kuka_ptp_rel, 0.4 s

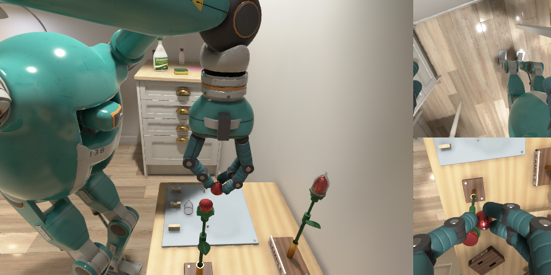R joints 149 65 -118 93 124 -78 28, 526 -196 240, 4 0 -100, 96 28 4, 8, tips 0 -14 145, 12 9 145, -12 15 147. L joints 150 2 83 100 -128 -114 7, 363 354 407, 0 0 -100, 0 -100 0, 126, tips 0 75 145, 12 -74 147, -12 -74 147. Torso joints 417. Base. Camera 570 -473 477, -20 85 -49, 96 27 7

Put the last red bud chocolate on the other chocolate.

R: PTP_REL {A1 1.14, A2 4.72, A3 0.11, A4 1.59, A5 -1.16, A6 -2.52, A7 -1.88}
R: GRIP(0.0)
